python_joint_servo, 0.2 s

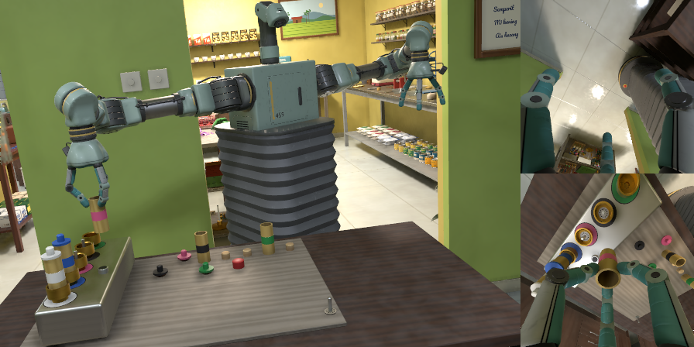R joints 104 104 -89 80 -143 131 34, 216 -718 259, 0 1 -100, 29 96 1, 29, tips 0 -22 146, 21 12 146, -19 11 146. L joints 114 87 -88 123 -131 144 -75, 304 438 338, 0 0 -100, 53 -85 0, 142, tips 0 82 147, 71 -41 147, -71 -41 147. Torso joints 422. Base. Camera 1388 -1049 561, -80 56 -23, 59 80 -10
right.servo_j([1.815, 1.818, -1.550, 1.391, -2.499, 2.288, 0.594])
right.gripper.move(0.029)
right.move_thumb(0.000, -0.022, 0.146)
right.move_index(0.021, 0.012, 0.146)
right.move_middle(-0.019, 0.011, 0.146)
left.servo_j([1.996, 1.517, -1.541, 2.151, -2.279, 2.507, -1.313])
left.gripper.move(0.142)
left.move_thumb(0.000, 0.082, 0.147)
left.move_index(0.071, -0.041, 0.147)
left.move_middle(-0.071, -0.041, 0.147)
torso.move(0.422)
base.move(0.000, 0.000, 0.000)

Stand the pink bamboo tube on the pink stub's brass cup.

right.servo_j([1.787, 1.757, -1.542, 1.117, -2.492, 2.210, 0.550])
right.gripper.move(0.015)
right.move_thumb(0.000, -0.009, 0.141)
right.move_index(0.005, 0.003, 0.138)
right.move_middle(-0.003, 0.001, 0.138)
